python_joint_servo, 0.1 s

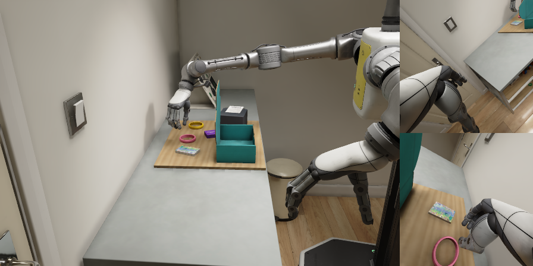R joints 81 15 -65 43 98 -57 -36, 800 52 948, 0 0 -100, 32 95 0, 28, tips 15 29 134, 25 73 135, 6 74 136, -11 74 131. L joints -39 62 70 106 90 -89 -18, 251 754 1089, 0 0 -100, -100 0 0, 104, tips 9 10 133, 25 -112 135, 7 -113 135, -11 -113 131. Torso joints 745. Base. Camera 312 1299 1449, 29 -88 -38, -95 -30 -3
right.servo_j([1.409, 0.265, -1.126, 0.748, 1.715, -0.997, -0.631])
right.gripper.move(0.028)
right.move_thumb(0.015, 0.029, 0.134)
right.move_index(0.025, 0.073, 0.135)
right.move_middle(0.006, 0.074, 0.136)
right.move_ring(-0.011, 0.074, 0.131)
left.servo_j([-0.673, 1.079, 1.224, 1.843, 1.573, -1.551, -0.310])
left.gripper.move(0.104)
left.move_thumb(0.009, 0.010, 0.133)
left.move_index(0.025, -0.112, 0.135)
left.move_middle(0.007, -0.113, 0.135)
left.move_ring(-0.011, -0.113, 0.131)
torso.move(0.745)
base.move(0.000, 0.000, 0.000)

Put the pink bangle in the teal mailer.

right.servo_j([1.386, 0.231, -1.116, 0.691, 1.708, -0.983, -0.677])
right.gripper.move(0.031)
right.move_thumb(0.015, 0.027, 0.134)
right.move_index(0.025, 0.074, 0.135)
right.move_middle(0.006, 0.074, 0.135)
